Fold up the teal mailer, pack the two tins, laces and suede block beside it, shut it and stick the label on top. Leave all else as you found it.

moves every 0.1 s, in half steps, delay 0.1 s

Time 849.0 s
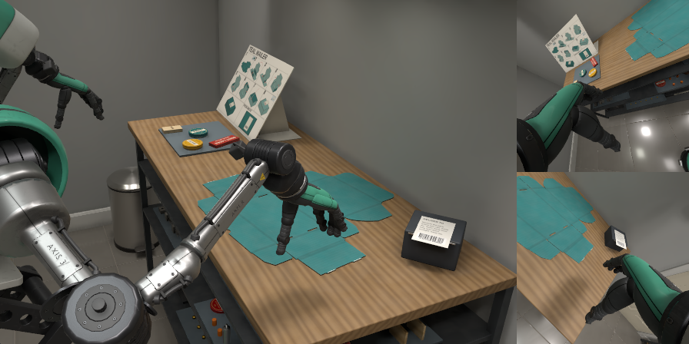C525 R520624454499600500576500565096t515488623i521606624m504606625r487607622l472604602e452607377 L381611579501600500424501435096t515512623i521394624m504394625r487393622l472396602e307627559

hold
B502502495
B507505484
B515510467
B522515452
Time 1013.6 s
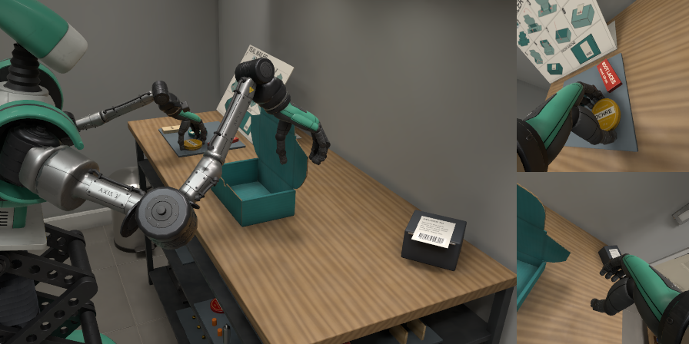C525 R521608509500600500597500525053t515513624i521580625m504580625r487581622l472583609e459611448 L445660659500600500428500430067t515494624i521411625m504412625r487417621l472400605e347638631

Lr500501500l500499500
L500494500
L500466500l500499500
L501438494500502500500l500501501
L504424478500506500500
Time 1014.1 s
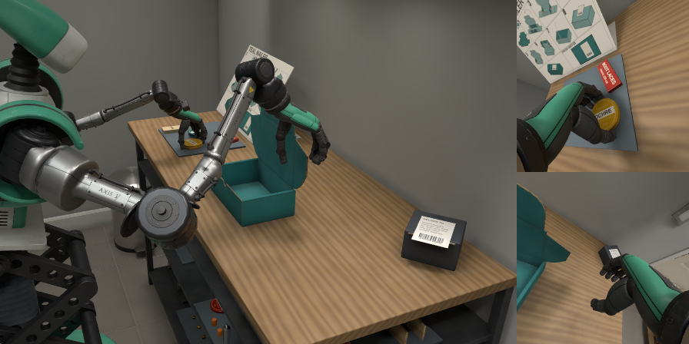C525 R521608509500600500597500525053t515513624i521580625m504580625r487581622l472583609e459611448 L445657659500600500428500430067t515494625i521412625m504412625r487417621l472401605e347637631

L510428454500512500500
L517446421500522500500t501487499l500501501
L521464395498528501500
L519478378498532501500
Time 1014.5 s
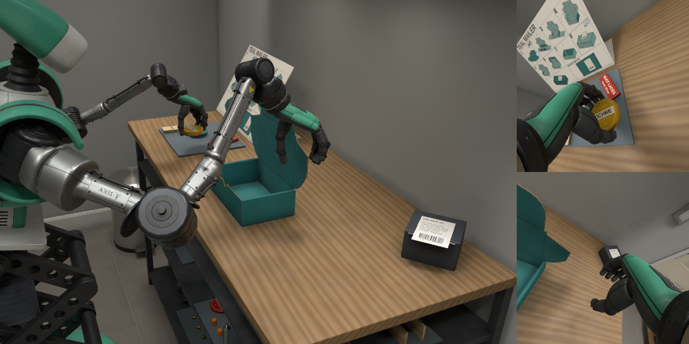C525 R521608509500600500597500525053t515513624i521580625m504580625r487581622l472583609e459611448 L448643647500600500421500439067t515493624i521412625m504412625r487417621l473403606e354635633

L516484373500534500500
L519488371500534500500t501487500l500498499
L526490374498532501500
L537494376498528501500
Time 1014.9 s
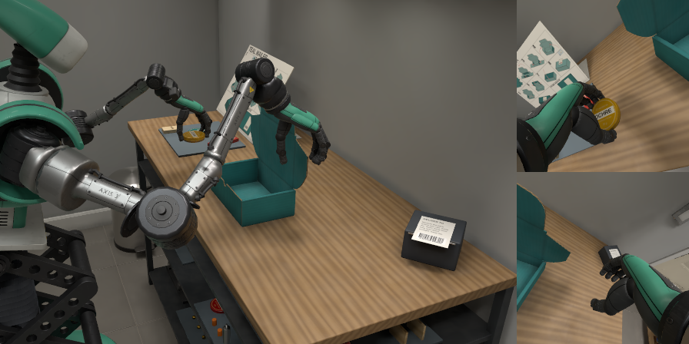C525 R521608509500600500597500525053t515513624i521580625m504580625r487581622l472583609e459611448 L451640625500600501410500457067t516493624i521412625m504412625r487417621l472403606e359637630

L543496377498524501500t500487500l500498499
L542496376497522499500
L539496375499522498500l500497499
L542498380499518498500
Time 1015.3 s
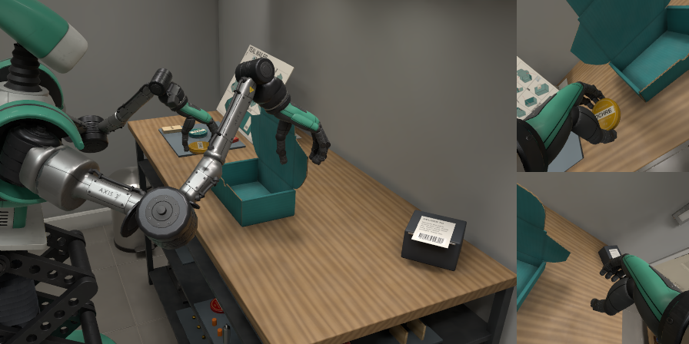C525 R521608509500600500597500525053t515513624i521580625m504580625r487581622l472583609e459611448 L459639599499600500403499474067t516494625i521412625m504412625r487417621l472400605e373639624

L552496390
L571496409498498501500l500501501
L592494421500486500500
L603492428499480498500e590444447
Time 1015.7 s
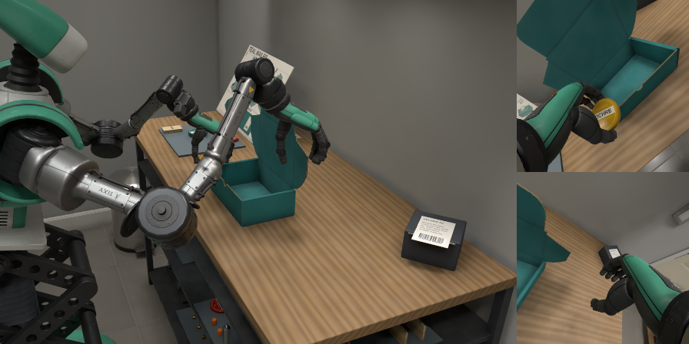C525 R521608509500600500597500525053t515513624i521580625m504580625r487581622l472583609e459611448 L470638576499600500402499481067t516494625i521412625m504412625r487417621l473400605e389638613

L608490427499476498500e589414460
L607490426499472498500l500499499e585404450
L594492429499474498500e570424429
L556494455501484497500l500497499
